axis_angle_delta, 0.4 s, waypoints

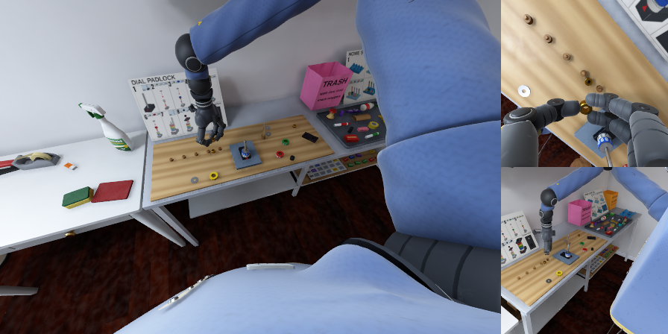R 713 32 106, 0 2 -100, 72 -70 -1, 8, tips 0 -18 159, 15 11 160, -15 15 160. Base. Camera 131 -19 637, 59 -13 -79, -21 -98 0

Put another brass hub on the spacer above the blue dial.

position: -5.5 -15.1 4.0; rotation: -0.72 0.70 -0.01 0.7; gripper: 0.0; thumb: 0.0 0.2 -0.1; index: 0.0 -0.1 0.0; middle: 0.0 -0.3 -0.2
base: 0.0 0.0 0.0
